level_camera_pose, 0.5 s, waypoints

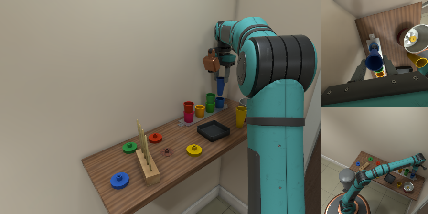R 287 296 924, 0 100 0, 59 0 -80, 47. Base. Camera 458, -2 42 91, 100 6 0
R572574481500600500559500420047 B500500500

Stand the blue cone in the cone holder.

R572579481500600500559500420044
